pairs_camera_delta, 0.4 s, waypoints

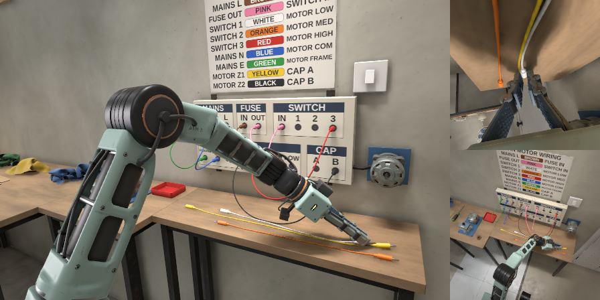R 328 209 700, 80 60 6, 11 -24 96, 11. Base. Camera 412, -6 -97 -23

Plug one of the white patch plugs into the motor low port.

position x=+0 y=+1 z=+0 rotation rx=-0.1 ry=-0.5 rz=-0.1 grip=-11 | base forward=+0 left=+0 turn_left=+0.0
